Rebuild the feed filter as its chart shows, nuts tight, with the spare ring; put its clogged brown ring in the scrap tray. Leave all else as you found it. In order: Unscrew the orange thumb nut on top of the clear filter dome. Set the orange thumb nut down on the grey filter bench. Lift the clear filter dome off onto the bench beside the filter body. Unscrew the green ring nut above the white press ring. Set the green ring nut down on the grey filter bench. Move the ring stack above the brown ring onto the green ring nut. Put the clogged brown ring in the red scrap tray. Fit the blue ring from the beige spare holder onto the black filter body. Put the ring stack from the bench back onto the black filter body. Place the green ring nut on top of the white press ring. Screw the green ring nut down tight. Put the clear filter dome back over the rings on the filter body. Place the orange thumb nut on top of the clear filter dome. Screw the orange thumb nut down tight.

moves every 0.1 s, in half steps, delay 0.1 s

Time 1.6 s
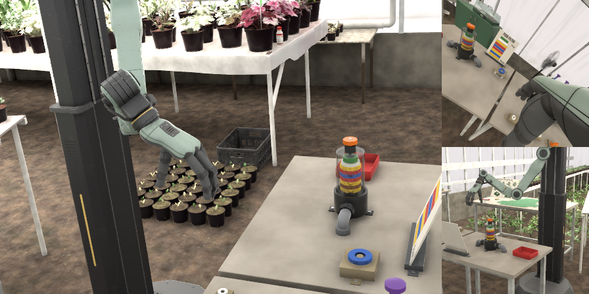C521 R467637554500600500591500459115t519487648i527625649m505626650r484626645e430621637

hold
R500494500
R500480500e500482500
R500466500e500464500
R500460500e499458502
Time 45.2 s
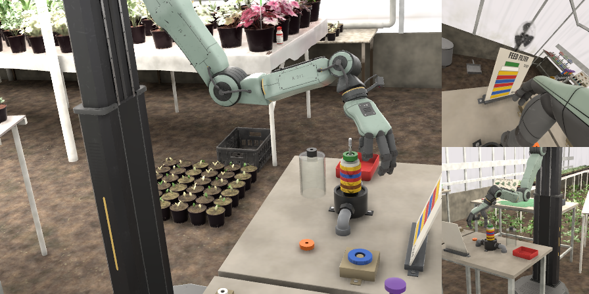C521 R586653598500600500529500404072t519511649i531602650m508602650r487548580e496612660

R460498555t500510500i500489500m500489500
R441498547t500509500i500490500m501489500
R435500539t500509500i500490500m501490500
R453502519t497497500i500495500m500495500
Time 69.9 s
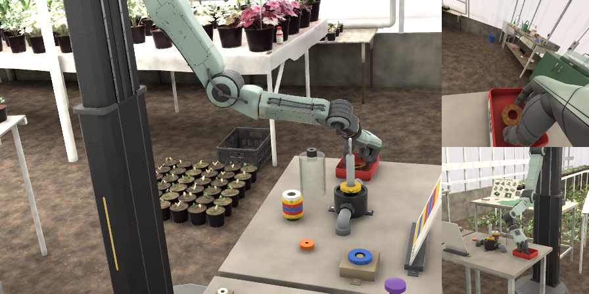C521 R593692678490597520590500545036t520519648i520592650m508554575r487552568e493616670

R501464498t500499500m500499504r500499503
R502446492500502500500t500501500m500499507r500499506
R502436480500506500500m500500507r500499506
R507444451500516500500m500500507r500499506
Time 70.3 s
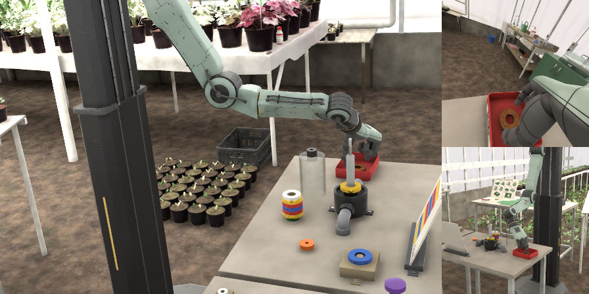C521 R593685678490597520590500544040t520515648i520595650m508553579r487551571e491617670

R512458422501526503500m500500507r500498505
R515464403501532503500m500499505r500498505
R517466400500534500500m500500503
R517466397498534499500
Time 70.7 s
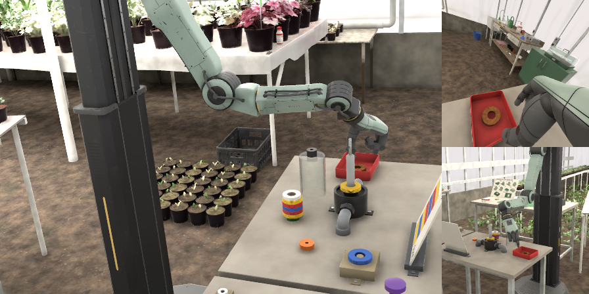C521 R595674662493597522596500527039t520516648i520595650m508553588r487549578e490616666

R515464396498534499500
R513468395498536499500
R509472395499536502500
R502478394499538502500
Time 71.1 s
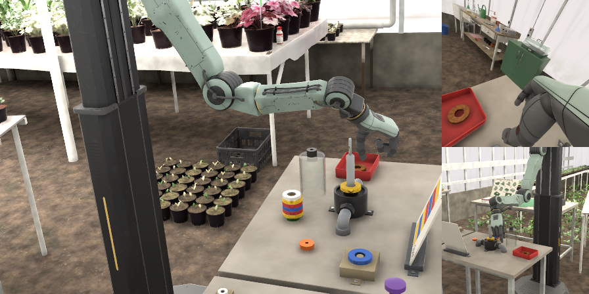C521 R599667639500597523600500501039t520516648i520595650m508553589r487548580e492614660

R495482394497538501500
R488488395498538499500
R483492396498538499500
R476500399497538501500
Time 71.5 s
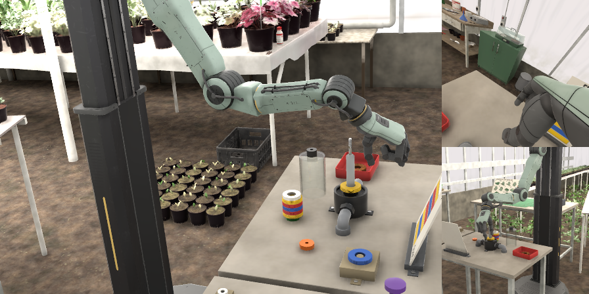C521 R599662615506597522596500472039t520516648i520595650m508553589r487548580e492612653

R473504400497538501500
R466510401497538501500
R459514401497538501500
R454520406497538501500
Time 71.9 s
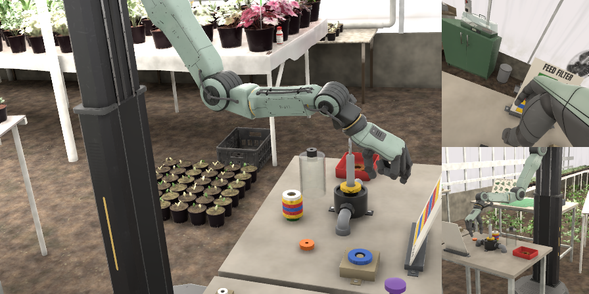C521 R593663593512598519584501445039t520516648i520595650m508553589r487548580e490611648

R448526409497538501500
R444532411497536501500
R442534415497536501500
R440536416497536501500
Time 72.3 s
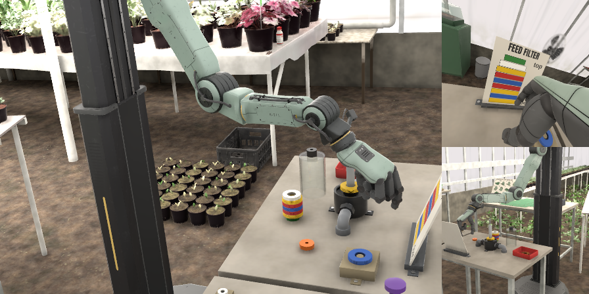C521 R582668572516598515565501424039t520516648i520595650m508553589r487548580e487611643

R438538419499534502500
R440536423499532502500
R447532427497530501500
R460526445497524501500
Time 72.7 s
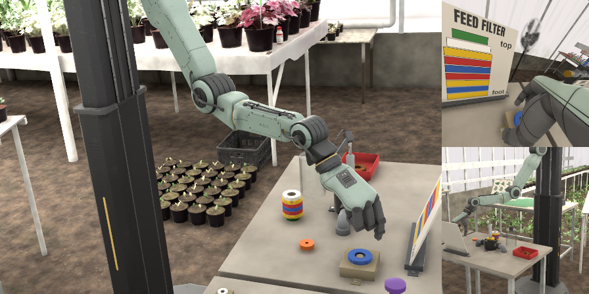C521 R569676553519598510543501410039t520516648i520595650m508553589r487548580e485609637

R473518466499516502500
R488508484499508502500
R497502496
hold
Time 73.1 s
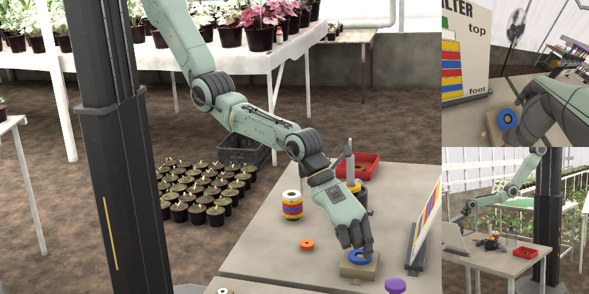C521 R562680544520598507531501405039t520516648i520595650m508553589r487548580e485607633

hold
hold
R503514502
R508526502
